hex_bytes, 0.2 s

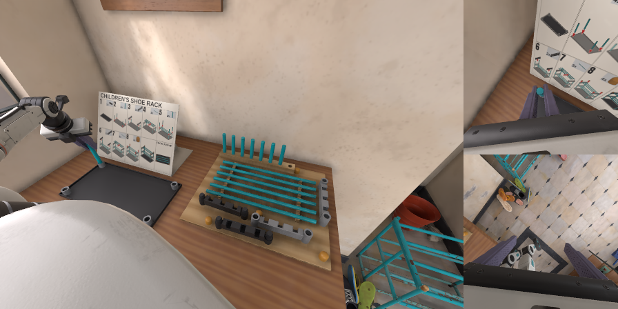R 470 307 -179, 0 100 0, 26 0 -97, 128. L -586 459 602, -14 88 45, 96 0 29, 15. Base. Head 40 40. Camera 573, 0 64 77, 100 0 0

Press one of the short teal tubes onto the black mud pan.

8008008008008008000007C17FE86D800800800FFF800800800800800
